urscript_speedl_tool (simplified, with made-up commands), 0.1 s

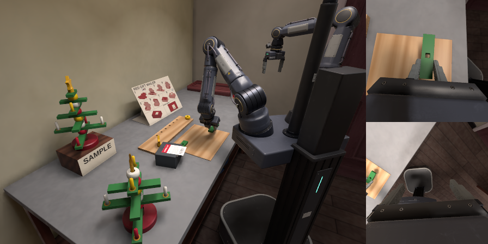R 572 280 1268, 0 100 0, 96 0 28, 110. L 177 585 1066, 28 82 50, 87 0 -49, 29. Base. Camera 656, -1 45 89, 100 1 0

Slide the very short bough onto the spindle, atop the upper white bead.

right: speedl(in_tool([-0.003, -0.003, -0.002, 0.00, 0.00, 0.00]), a=5)
right: rq_move(0)
left: speedl(in_tool([-0.089, -0.091, -0.211, 0.44, 0.01, -0.62]), a=5)
left: rq_move(255)
set_base([0.000, 0.000, 0.00])
